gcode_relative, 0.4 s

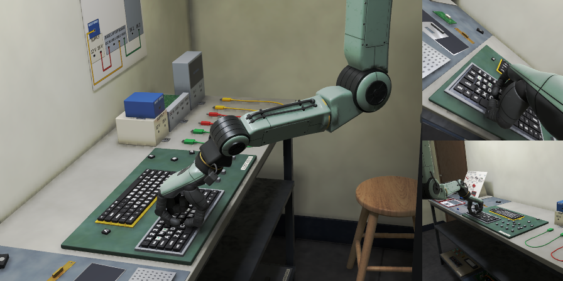R 435 277 22, 0 0 -100, 100 7 0, 3, tips 22 39 129, 25 69 131, 8 54 76, -13 52 67. Camera -204 1417 782, 40 -83 -39, -91 -41 -7

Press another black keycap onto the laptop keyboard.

G91 G1 X-0.3 Y-0.1 Z4.5 A0.0 B0.0 C0.0 S4.8
M100 (thumb) -0.3 -7.2 2.5
M100 (index) -0.6 6.4 2.5
